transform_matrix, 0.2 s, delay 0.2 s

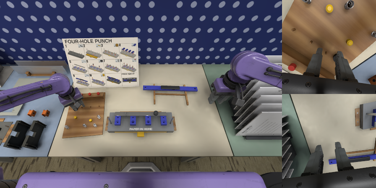R 409 -324 218, 0 0 -100, 0 100 0, 29. L 464 345 58, 0 0 -100, -56 83 0, 32. Base. Head 0 57. Camera 120 0 716, 54 0 -84, 0 -100 0
right matrix: -1.000 -0.002 -0.003 0.409 -0.002 1.000 0.001 -0.324 0.003 0.001 -1.000 0.218; gripper: 0.029
left matrix: -0.828 -0.560 0.004 0.464 -0.560 0.828 -0.001 0.345 -0.003 -0.003 -1.000 0.058; gripper: 0.032
base: 0.000 0.000 0.000
head: -0.002 0.999

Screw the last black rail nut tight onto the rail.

right matrix: -1.000 -0.002 -0.004 0.409 -0.002 1.000 0.001 -0.324 0.004 0.001 -1.000 0.217; gripper: 0.030
left matrix: -0.504 -0.864 0.001 0.468 -0.864 0.504 -0.001 0.382 0.000 -0.001 -1.000 0.051
